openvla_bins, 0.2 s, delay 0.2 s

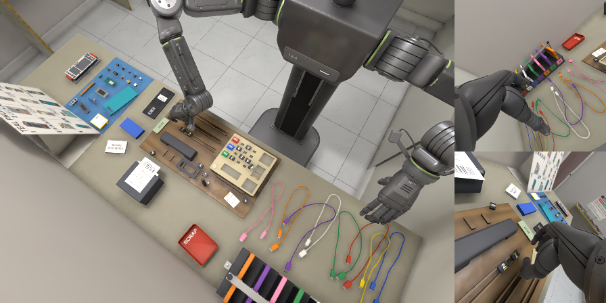R -181 -112 946, 4 36 93, -95 -27 14, 18, tips 14 18 90, 14 61 92, 5 36 62, -8 34 55, -18 33 50. L 365 116 596, 3 36 93, 58 -77 27, 81, tips 13 10 103, 18 -89 104, 3 -90 105, -11 -90 102, -24 -88 86. Base. Camera 1738, -3 -36 -93

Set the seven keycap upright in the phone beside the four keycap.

128 129 129 127 129 133 56 128 128 128 128 128 128 128 128 128 128 128 128 128 128 128 128 128 128 128 128 128 255 128 128 128 128 128 128 128 128 128 128 128 128 128 128 128 128 128 128
